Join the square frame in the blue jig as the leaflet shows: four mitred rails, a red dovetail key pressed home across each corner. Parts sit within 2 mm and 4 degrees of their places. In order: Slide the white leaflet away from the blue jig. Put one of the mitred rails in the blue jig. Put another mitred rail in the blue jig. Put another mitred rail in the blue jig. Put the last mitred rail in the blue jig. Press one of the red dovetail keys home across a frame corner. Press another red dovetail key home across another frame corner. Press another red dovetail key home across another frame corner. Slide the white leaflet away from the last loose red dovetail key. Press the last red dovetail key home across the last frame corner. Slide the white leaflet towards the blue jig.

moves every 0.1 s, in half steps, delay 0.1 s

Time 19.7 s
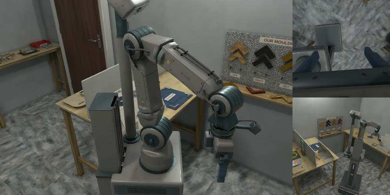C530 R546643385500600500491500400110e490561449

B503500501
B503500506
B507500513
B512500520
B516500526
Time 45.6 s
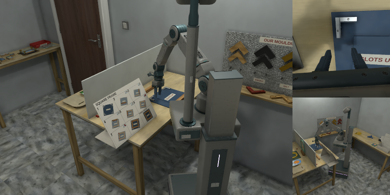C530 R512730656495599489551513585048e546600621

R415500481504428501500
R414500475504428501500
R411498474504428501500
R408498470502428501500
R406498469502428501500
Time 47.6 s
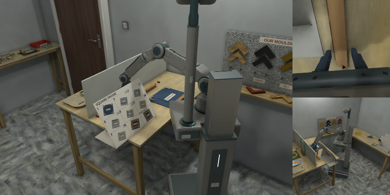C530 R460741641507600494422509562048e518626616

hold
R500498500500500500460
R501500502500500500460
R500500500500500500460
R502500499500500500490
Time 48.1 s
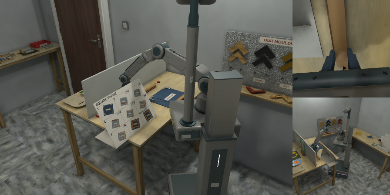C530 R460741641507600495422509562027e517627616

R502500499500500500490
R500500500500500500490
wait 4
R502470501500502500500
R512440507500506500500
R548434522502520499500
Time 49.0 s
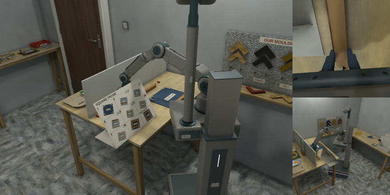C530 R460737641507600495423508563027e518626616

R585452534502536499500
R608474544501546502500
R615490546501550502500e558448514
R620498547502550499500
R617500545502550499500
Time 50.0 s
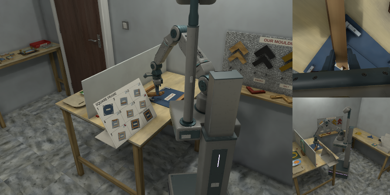C530 R517729663501600494495506600027e548601623

R617500545500550500500
R620498547500550500500
R620498547500550500500
R617500545498550501500
R610504543498548501500
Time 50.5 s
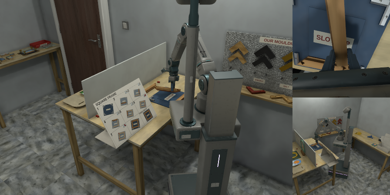C530 R549729675498600494541506591027e565600628

R584518532500536500500
R554530520500522500500
R523524508500510500500
hold
hold
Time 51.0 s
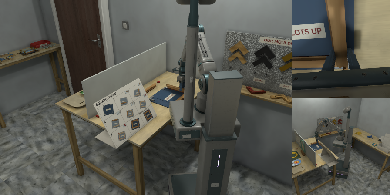C530 R565733681496600494562507578027e575604633

hold
hold
hold
R498508499504502499500
R497518497509502495500
R496522495
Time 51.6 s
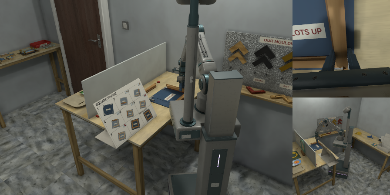C530 R564734681496600495562506578027e575604633

R496520495
R499520498
R500520500
R500512500
hold
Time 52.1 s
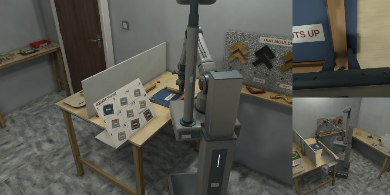C530 R564740680498600498562503578027e572607635

hold
R500502500500500500515
hold
R500502500
hold
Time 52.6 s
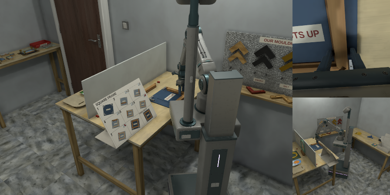C530 R564740680498600498562503578042e572607635

R498484501
R495458504500504500500
R472446510500518500500
R437458520499542498500
R408476529499558498506e414510485
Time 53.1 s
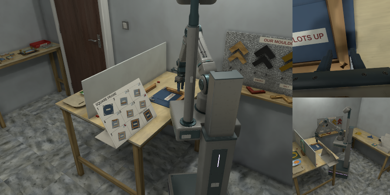C530 R560732682498600498570503572042e571603632

R397490534499564498500
R397496534499566498500
R399498533499566498500
R399498533501566498500
R399498531501566498500
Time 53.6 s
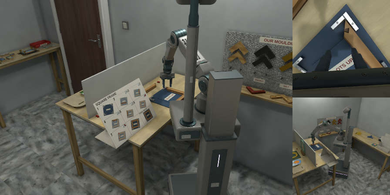C530 R533730691499600498598501520048e548610629

R399498531502566499500
R399498533502566499500
R399498533500566500500
R401498533500566500500
R416506526502558499500
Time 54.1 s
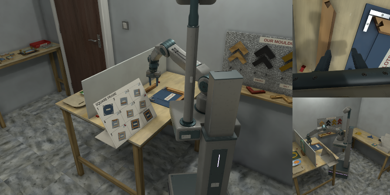C530 R506729700500600499591500459048e531626627

R441520519502540499500
R466522512501522502500
hold
R499500502
hold
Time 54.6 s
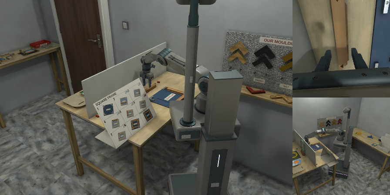C530 R495732704500600500578500437048e526641629

R500500500
R502510499502502499500
R502524499
R502536499
R502540501
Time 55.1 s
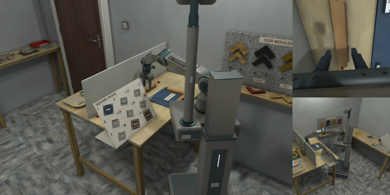C530 R495736704500600501577500437048e526642628

R502530501
R500514500
hold
hold
R500498500500500500460
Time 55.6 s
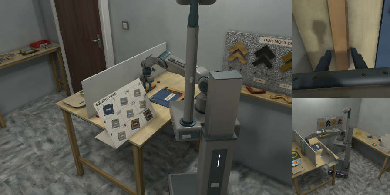C530 R495741704500600500577500437048e526647629

R500498500500500500460
R502500499500500500460
hold
R500500500
hold
hold
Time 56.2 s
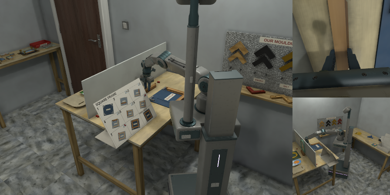C530 R495741704500600500577500437027e526647629

hold
R519484486
R537464470
R551442454
R558436442
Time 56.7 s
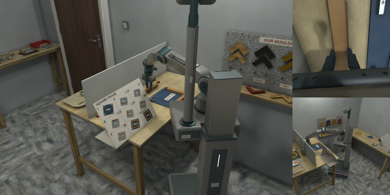C530 R500736700500600501577501437027e526638627

R564456425499498498500
R567484414e507412458
R552514429498498499500e505452474
R533530457e502486493
R515526481
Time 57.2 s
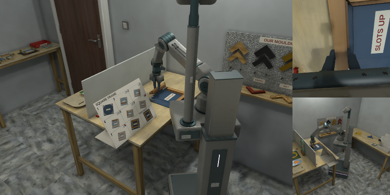C530 R515731681500600500578500438027e528613618

R505508494500500500500
hold
hold
R502510501
R504520499
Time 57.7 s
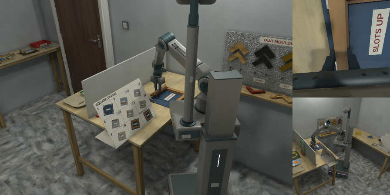C530 R516733680500600500578500438027e528613618

R506524498501500502500
R504522499
R502520499
R499518498
hold
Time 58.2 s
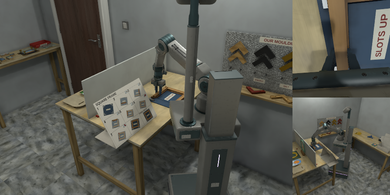C530 R517739679500600501578501438027e528615620

R502510499
hold
hold
R502506501502500499515
hold
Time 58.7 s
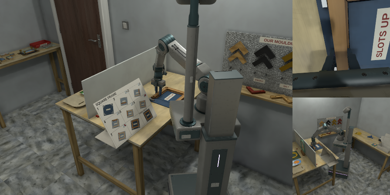C530 R517739679499600500578501438027e528616621

hold
R500500500
R501480498499500498500
R503450495498500499500
R506420477493506498500
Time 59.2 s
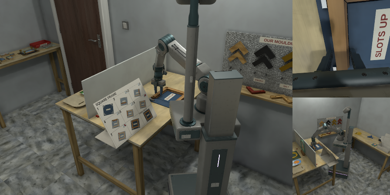C530 R517737679500600500578500438042e528616620

R515400452484512494500
R522392431478518490460
R525392422475522486460
R527394419473522485460
R529394419473522485500
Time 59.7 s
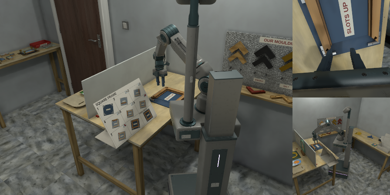C530 R522711664506598484568484429042e531599608

R529394419474522483500
R528392417474522481479
R528392417474520481500e518456449
R529392419474520481500
R529392419475520478500
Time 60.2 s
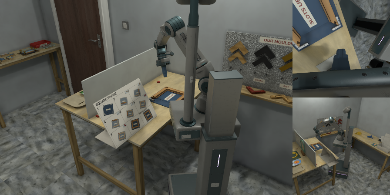C530 R529682642515590460549458424000e536584594

R529390419475520478500
R524400426477516479500
R521420442482514482500
R514448461488508487500
R508476483492504494500
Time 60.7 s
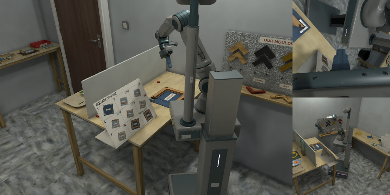C530 R535658624522578442528438427000e545574583

R501494496
hold
hold
hold
hold
B505500503
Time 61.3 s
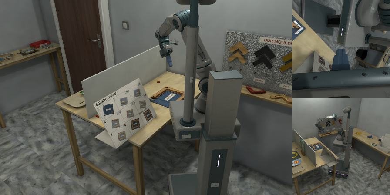C530 R536656623522577440527436428000e546573582

B514500508
B524500514
B533501520
B542501525
B550501530
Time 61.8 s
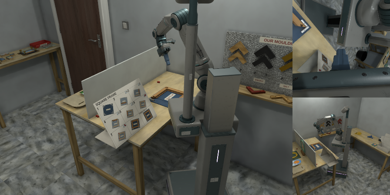C530 R531656631525577441530436430000e544573590

B556502532
B561502536
B565502538
B568502539
B570503541
